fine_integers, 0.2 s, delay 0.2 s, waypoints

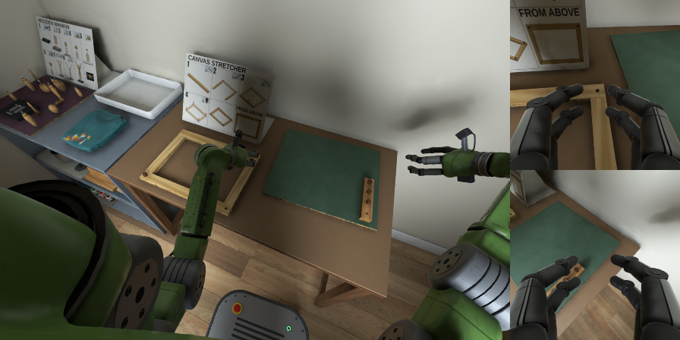R 667 -342 195, 54 46 -71, 65 -76 0, 46, tips 18 -31 147, 18 31 146, -18 31 146, -18 -31 146. L 611 217 88, 73 -15 -66, -21 -98 0, 34, tips 18 25 147, 18 -25 146, -18 -24 146, -18 24 146. Base. Head 18 54. Camera 103 22 725, 56 18 -81, 31 -95 0
66660,-34174,19464,-25159,-9191,-10413,4550,1844,-3088,14673,1842,3063,14648,-1842,3073,14631,-1842,-3058,14627,61063,21686,8787,27733,-2927,12533,3364,1842,2489,14664,1842,-2474,14634,-1842,-2423,14621,-1842,2431,14628,0,0,0,3101,9392

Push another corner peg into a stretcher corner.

66677,-34179,19441,-25146,-9185,-10418,4545,1844,-3187,14669,1842,3090,14667,-1842,3103,14637,-1842,-3083,14633,62305,11624,8907,27494,-3394,12573,3368,1842,2497,14662,1842,-2448,14626,-1842,-2354,14608,-1842,2411,14616,26,-20,-15,3080,9393
